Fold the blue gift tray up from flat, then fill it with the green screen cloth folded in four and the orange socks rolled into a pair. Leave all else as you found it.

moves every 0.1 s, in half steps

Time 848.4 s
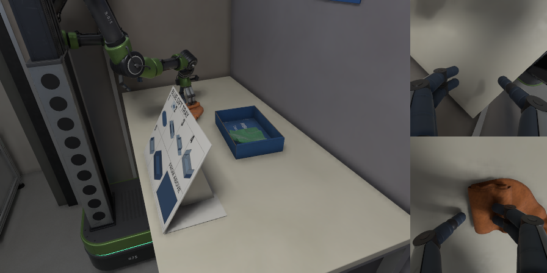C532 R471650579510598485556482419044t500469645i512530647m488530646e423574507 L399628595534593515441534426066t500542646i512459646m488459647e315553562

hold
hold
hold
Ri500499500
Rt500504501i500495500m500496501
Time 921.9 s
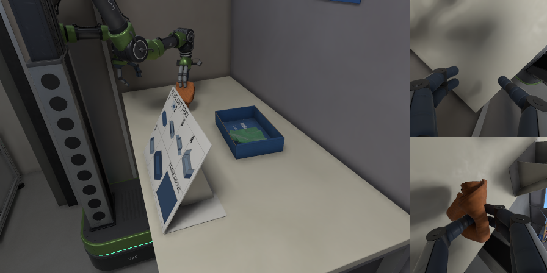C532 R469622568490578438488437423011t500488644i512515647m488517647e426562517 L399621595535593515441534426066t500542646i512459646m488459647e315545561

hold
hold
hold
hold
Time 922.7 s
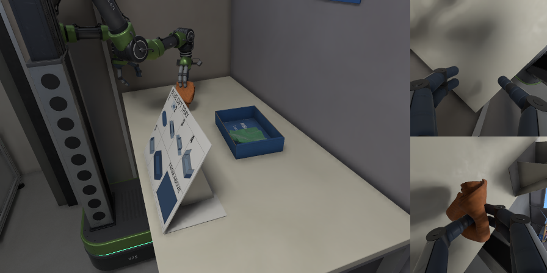C532 R469622568490578438488437423011t500488644i512515647m488517647e426562517 L399620595535593515441534426066t500542646i512459646m488459647e315545561

hold
hold
hold
hold
hold
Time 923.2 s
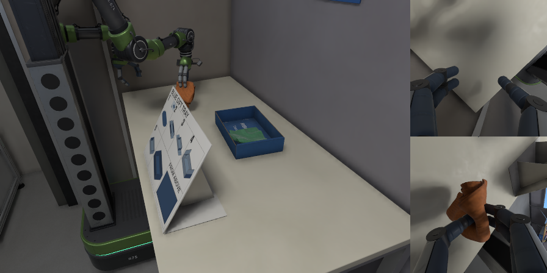C532 R469622568490578438488437423011t500488644i512515647m488517647e426562517 L399620595535593515441534426066t500542646i512459646m488459647e315545561

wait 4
R503496497500496500500
R505492495500492500500
R513482488500482500500
R519474486500474500500
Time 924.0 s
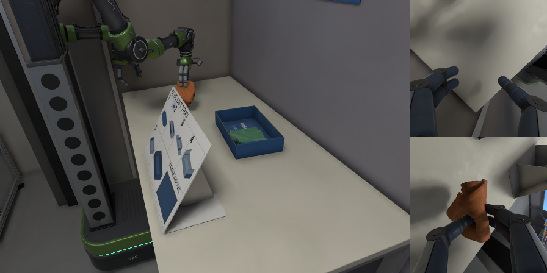C532 R470621568492578438491437423011t500488644i512515647m488517647e426563517 L399620595534593515441534426066t500542646i512459646m488459647e315545562

R527468481500468500500
R529464480500466500500
R531462478500464500500
R531462478500464500500
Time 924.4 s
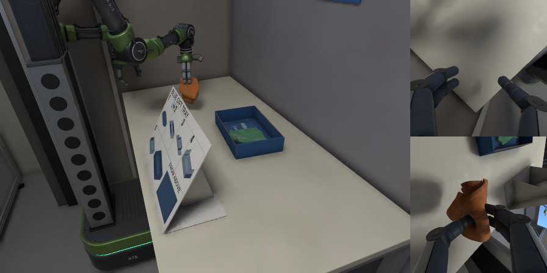C532 R475616565503578437505437422011t500488644i512515647m488517647e426563515 L399620595534593515441534426066t500542646i512459646m488459647e315545562

R531464478498464500500
R531468478498462500500
R533472479500462500500
R536478477500462500500
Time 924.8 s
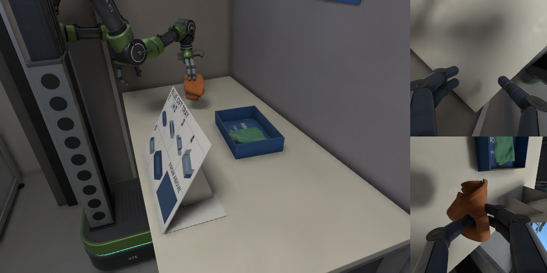C532 R480611562516578439520437425010t500488644i512515647m488517647e425564512 L399620595534593515441534426066t500542646i512459646m488459647e315545562

R540484476500464500500
R540488474500464500500
R542490474500462500500
R542492474500462500500
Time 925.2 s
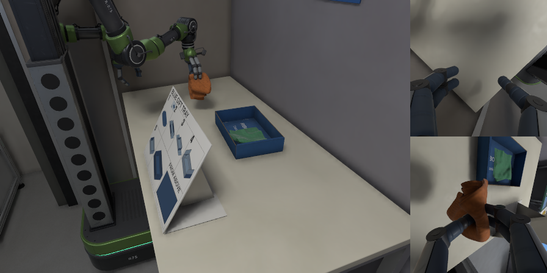C532 R486609559526578443532437429010t500488644i512515647m488517647e425565510 L399620595534593515441534426066t500542646i512459646m488459647e315545562

R542492474500462500500
R542494474500462502500
R542494474500462502500
R542494474500462500500
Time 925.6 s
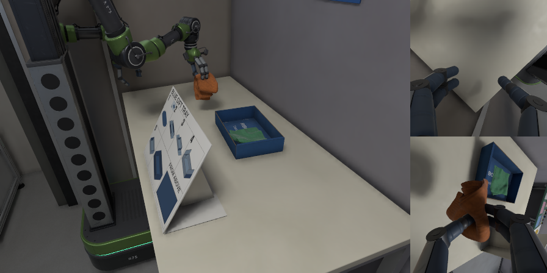C532 R493608555536578449546438437010t500488644i512515647m488517647e425566507 L399620595534593515441534426066t500542646i512459646m488459647e315545562

R542494474502464500500
R542494474502464500500
R544492475500464500500
R542492474500462500500
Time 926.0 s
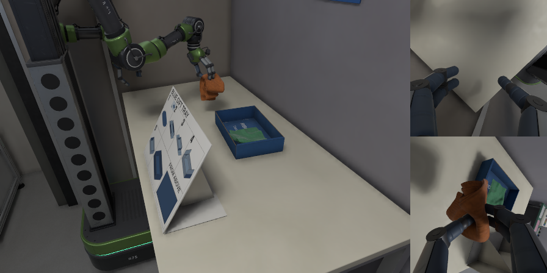C532 R501607551546579459559438448010t500488644i512515647m488516647e426566505 L399620595534593515441534426066t500542646i512459646m488459647e315545562

R545492473500462500500
R545494471500462500500
R548494469500464500500
R548496465500464502500
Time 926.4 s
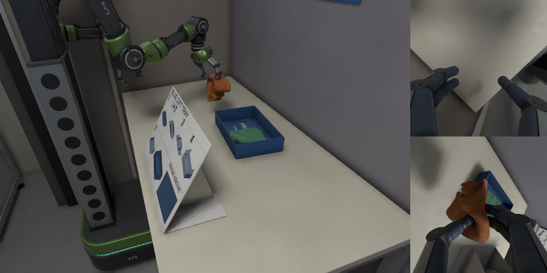C532 R508606548553579468568438460010t500488644i512515647m488516647e426567502 L399620595534593515441534426066t500542646i512459646m488459647e315545562

R553498462500466502500
R555500461500466502500
R558500457500468502500
R558500457500468502500
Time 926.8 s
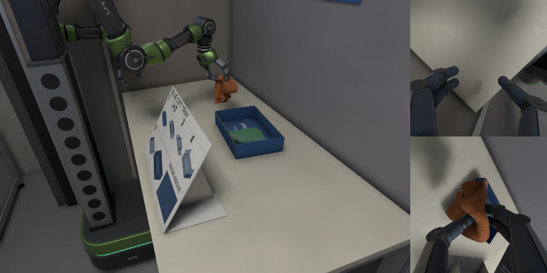C532 R517606542557579480575439475010t500488644i512515647m488516647e428566501 L399620595534593515441534426066t500542646i512459646m488459647e315545562

R559500455500468500500
R559500455500466500500
R559502455500466500500
R559500455500466502500
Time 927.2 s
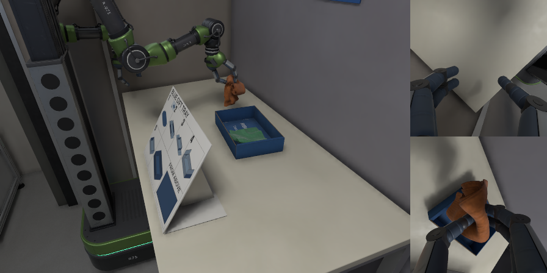C532 R527606535559580490579440488010t500488644i512515647m488516647e432566499 L399620595534593515441534426066t500542646i512459646m488459647e315545562

R559500455500468502500
R559500455500468502500
R558502457502468502500
R558504459500468502500
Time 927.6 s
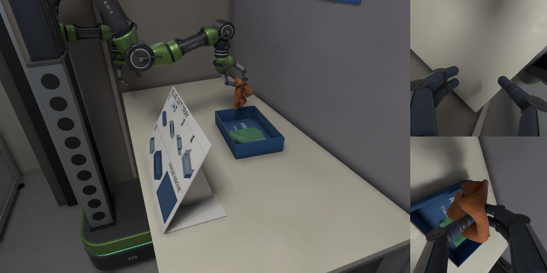C532 R536607528559581501581441502010t500488644i512515647m488516647e438564498 L399620595534593515441534426066t500542646i512459646m488459647e315545562

R553510464499470504500
R548518469499474506500
R537532481497482512500
R529542490499490516500
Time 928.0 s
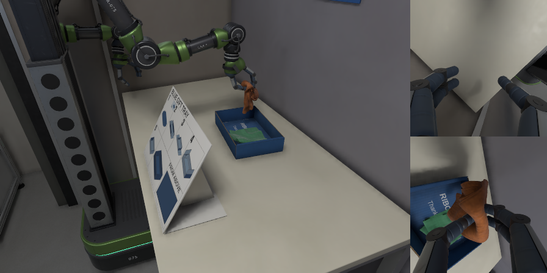C532 R544610524556582509581443514010t500488644i512515647m488516646e445561497 L399620595534593515441534426066t500542646i512459646m488459647e315545562

R519540498497496516500
R510532500497500512500
hold
R500508502499500504500
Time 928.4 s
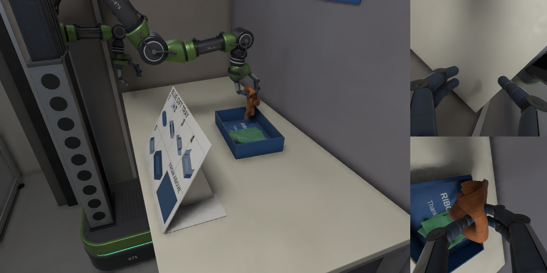C532 R547615523550586509585450516010t500488644i512515647m488516646e451558498 L400620595534593515441534426066t500542646i512459646m488459647e315545562

hold
R498498500
R498498500
hold
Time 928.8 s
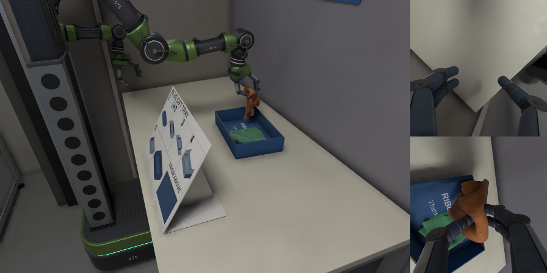C532 R546616524549587509585451516010t500488644i512515647m488516646e451558498 L399620595534593515441534426066t500542646i512459646m488459647e315545562

hold
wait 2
R498496502
hold
hold
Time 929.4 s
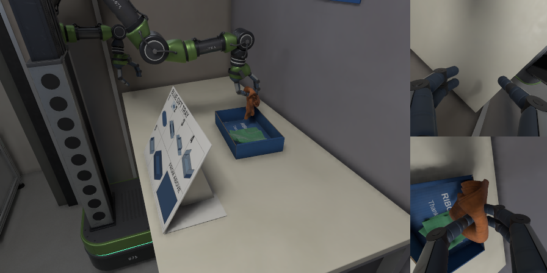C532 R547616524549587509585451516010t500488644i512515647m488516646e451558498 L399620595534593515441534426066t500542646i512459646m488459647e315545562

hold
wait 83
R500500500500500498500
R502504500
R504510501501500494500
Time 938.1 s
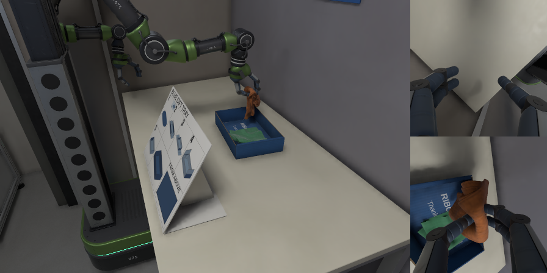C532 R547616524549586509585450515010t500488644i512515647m488516646e451558498 L399620595534593515441534426066t500542646i512459646m488459647e315545562

R508514502502498492500
R510518502502498490500
R512518503502498490500
R514520503502500490500
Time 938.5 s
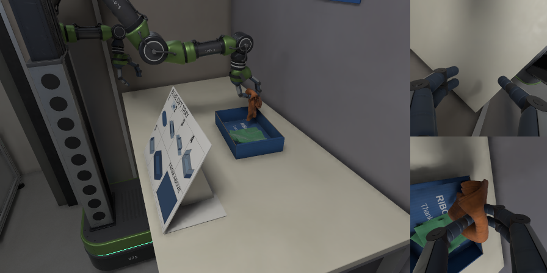C532 R549619524553584510583446515010t500488644i512515647m488516646e451558498 L399620595534593515441534426066t500542646i512459646m488459647e315545562

R513518505502500490500
R513520505502500490500
R513520505502500490500
R512520503500500490500
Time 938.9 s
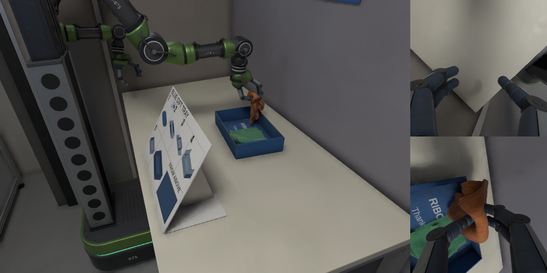C532 R551622525558581511580441514010t500488644i512515647m488516646e451558498 L399620595534593515441534426066t500542646i512459646m488459647e315545562

R510520502500500490500
R506520501
R502524500501500494500
R500524500
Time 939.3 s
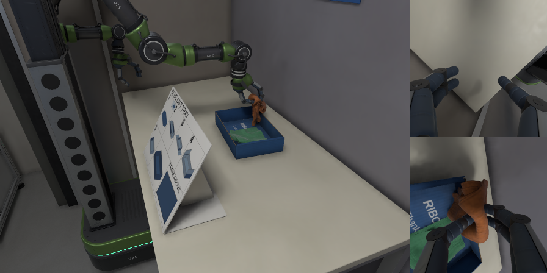C532 R553626525561579511577438514010t500488644i512515647m488516646e451558498 L399620595534593515441534426066t500542646i512459646m488459647e315545562

R498524500
R492520498
R486516497500498498500
R480512496
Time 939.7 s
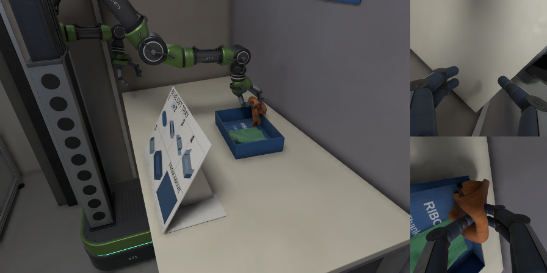C532 R552629525561578511577438514010t500488644i512515647m488516646e450558498 L400620595534593515441534426066t500542646i512459646m488459647e315545562

R477510493
R477508493
R475508493
R475508493
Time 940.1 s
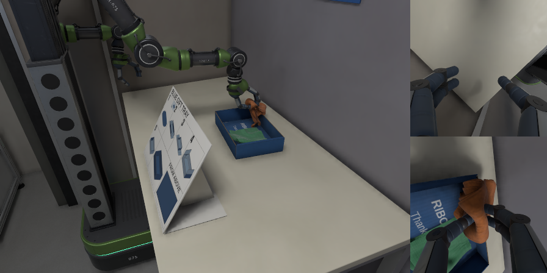C532 R549631524562578512577437514010t500488644i512515647m488516646e446560497 L399620595534593515441534426066t500542646i512459646m488459647e315545562

R475506493
R473506492
R473506492
R473506492500500502500
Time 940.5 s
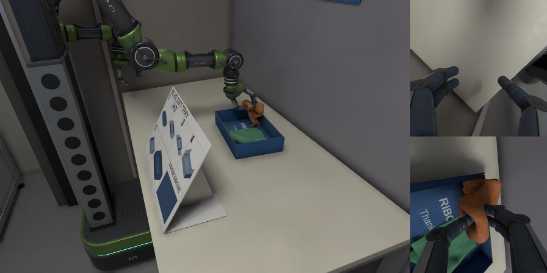C532 R545632523562578512577437514010t500488644i512515647m488516646e443562496 L400620595534593515441534426066t500542646i512459646m488459647e315545562

R473508492
R475508493
R475506493
R475506495
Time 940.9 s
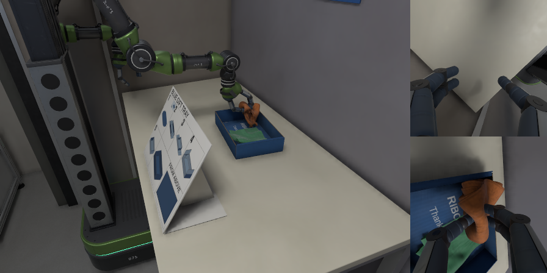C532 R541633522561579511577438514010t500488644i512515647m488516646e439564495 L400620595534593515441534426066t500542646i512459646m488459647e315545562

R475506495500500502500
R478506495
R482504496
hold
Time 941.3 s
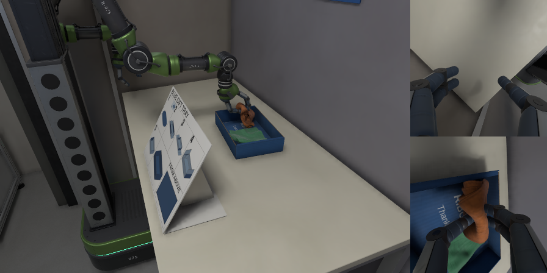C532 R538634521560579511578439514010t500488644i512515647m488516646e437565494 L399620595534593515441534426066t500542646i512459646m488459647e315545562

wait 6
R498500498
R497504497
R495512497500500502500
R492518498499500506500
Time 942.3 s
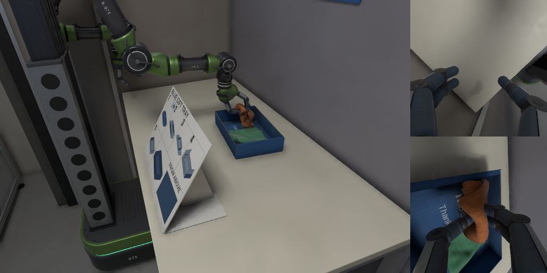C532 R537635521560579511578439514010t500488644i512515647m488516646e436565494 L399620595534593515441534426066t500542646i512459646m488459647e315545562

R492522498
R492522498499500506500
R492526498499500506500
R494526499499500506500
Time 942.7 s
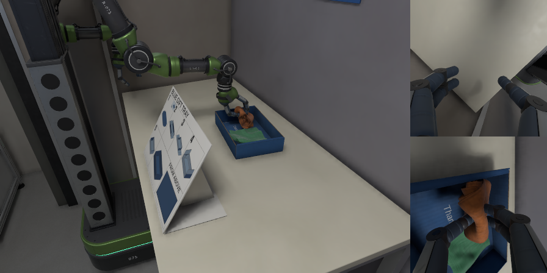C532 R537639521557581511580442514010t500488644i512515647m488516646e438564494 L399620595534593515441534426066t500542646i512459646m488459647e315545562

R496526499499500506500
R498526502499498506500
R500524502499498506500
R500526502499500506500
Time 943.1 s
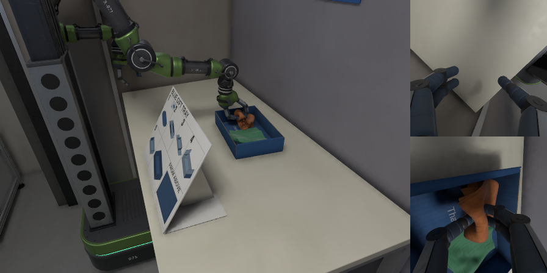C532 R536643521555583510582444515010t500488644i512515647m488516646e440563495 L399620595534593515441534426066t500542646i512459646m488459647e315545562

R500526502499500506500
R502526502
R502520502
R500516502500500502500
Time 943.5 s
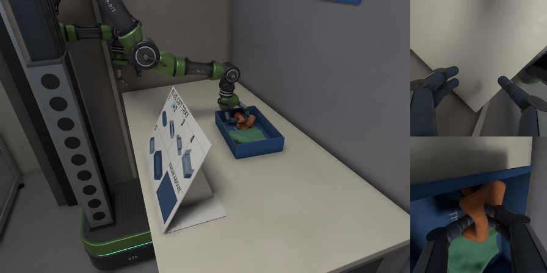C532 R537647521553585510583447515010t500488644i512515647m488516646e444562496 L399620595534593515441534426066t500542646i512459646m488459647e315545562

hold
hold
hold
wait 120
R500502502498498508500t500514494i500486494m500487496
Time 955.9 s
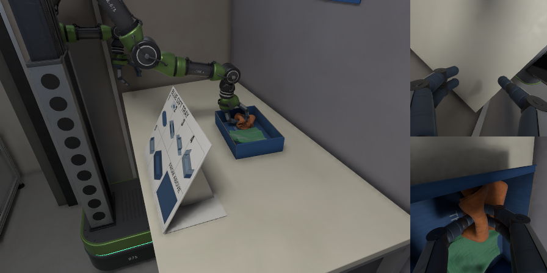C532 R537648521552585510583447515010t500488644i512515647m488516646e444561496 L399620595534593515441534426066t500542646i512459646m488459647e315545562

R500502502497498514500t500504498i500494497m500495498
R500500502497500514500t500488501i500509499m500509500
R498502500497500512500t500478501i500518499m500517500
R498500500497500512500t500477501i500519500m500518500
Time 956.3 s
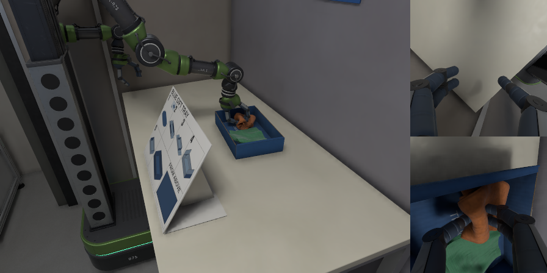C532 R537648521547588509586452516026t500479645i512522646m488523646e448560497 L399620595534593515441534426066t500542646i512459646m488459647e315545562

R496500499496500518500t500480500i500517500m500514500
R494498499495500523500t500483500i500507500m500506500
R490500498494500527500t500485500i500501500m500501500
R491500496495500525500t500487501i500498500 L500500500
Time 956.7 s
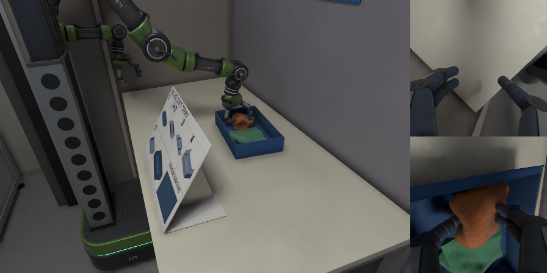C532 R536648521538592507591461517054t500464644i512536646m488535646e455556499 L399620595534593515441534426066t500542646i512459646m488459647e315545562

R491500496495500522500t500494501i500499500
R488500497496500518500t500506501i500496500m500496500
R488500497497500514500t500515499i500492499m500492499
R488498497497500512500t500520497i500488498m500487498
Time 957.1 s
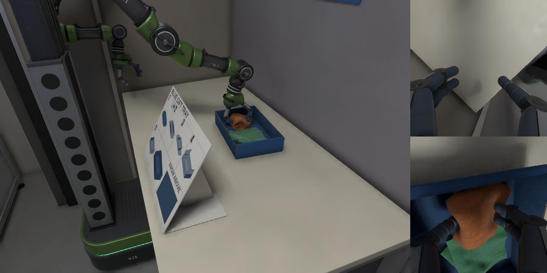C532 R535648521528596505594472518048t500466645i512532646m488532646e461551501 L400620595534593515441534426066t500542646i512459646m488459647e315545562

R490498498
R490498498499500506500t500507499m500493499
R490500498t500502501i500496500m500497500
R490500498t500499502i500499501m500499501
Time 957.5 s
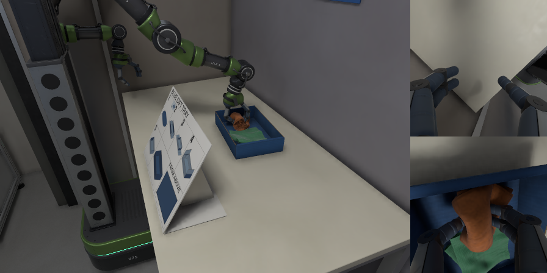C532 R533648521524597504595475518026t500480643i512523645m488522645e463550501 L400620595534593515441534426066t500542646i512459646m488459647e315545562

R490500498500500502500t500498501
Rt500498501
hold
Rt500499501
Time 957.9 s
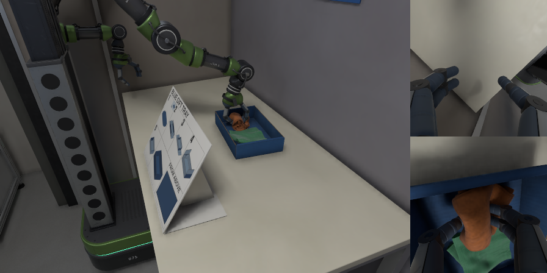C532 R532648520523597504595476518029t500477645i512524646m488523646e462550501 L400620595534593515441534426066t500542646i512459646m488459647e315545562

Rt500499501i500500501m500500501
hold
hold
Rm500499500
Ri500499500
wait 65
R496500499502500502500i500501500
R496500499501500504500t500495500i500505500m500504500
R498500500499500506500t500489500i500510500m500511500
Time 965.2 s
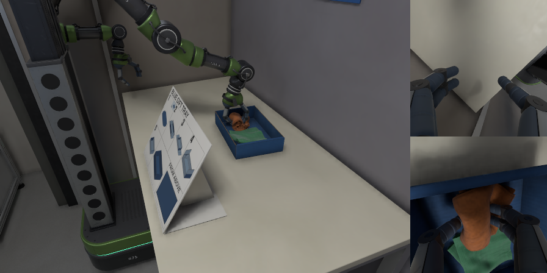C532 R532648520522597504596477518034t500474645i512526647m488525647e463550501 L400620595534593515441534426066t500542646i512459646m488459647e315545562

R498500500499500506500t500486500i500512500m500513500
R500498500499500506500t500490500i500511500m500512500
R500500500499500506500m500509499
R502498500499500506500m500506499
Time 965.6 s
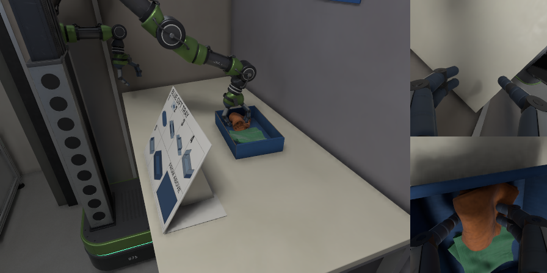C532 R532649520519598504596481518058t500463645i512537647m488538646e467546502 L400620595534593515441534426066t500542646i512459646m488459647e315545562

R500498500499500506500i500501500
R500498502499500506500m500501500
R498498502m500499501e558432517
R496496499499500504500i500499500m500498501e547444512
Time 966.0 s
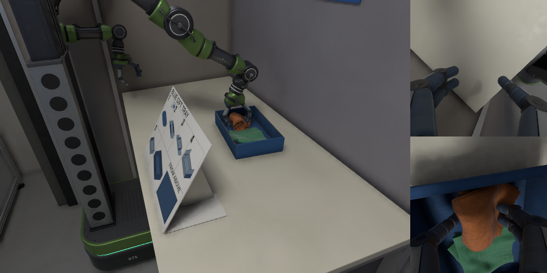C532 R533649521516599503597483518059t500462645i512538647m488539646e474539504 L400620595534593515441534426066t500542646i512459646m488459647e315545562

Rm500497501e525470507
hold
R496496499m500498500
hold
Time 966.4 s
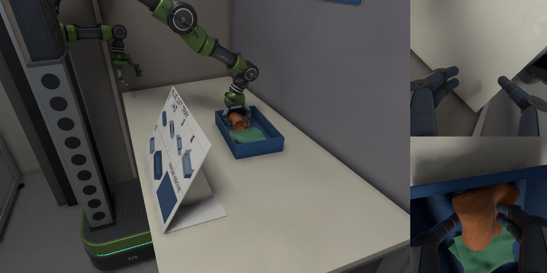C532 R532649520515599503597484518058t500462645i512537647m488537647e477535505 L400620595534593515441534426066t500542646i512459646m488459647e315545562

hold
hold
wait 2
R498494500m500499499e473534492
R498486500e444564484
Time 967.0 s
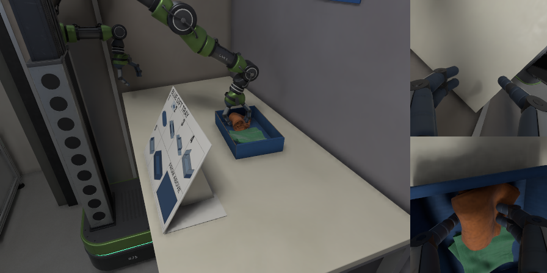C532 R533648521515599503597484518057t500462645i512537647m488536646e477535505 L400620595534593515441534426066t500542646i512459646m488459647e315545562

R494470499501500496500e413594475
R490452498501500494500m500501500e404596473
R488438497502500490500
R490432498503500486500
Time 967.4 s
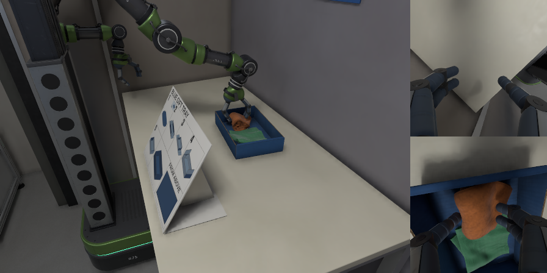C532 R532641520518598503597481518057t500462645i512537647m488537646e463549501 L400620595534593515441534426066t500542646i512459646m488459647e315545562

R489432502504502480500
R491436504504504474500
R488440508505506468500
R488444510506506464500
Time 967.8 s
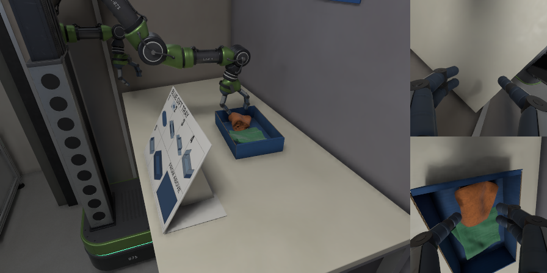C532 R531633521529596505594470516057t500462645i512537647m488537646e450559498 L400620595534593515441534426066t500542646i512459646m488459647e315545562

R483448511506506464500
R479452512506506464500
R468458514504510470500
R457466517502512480500
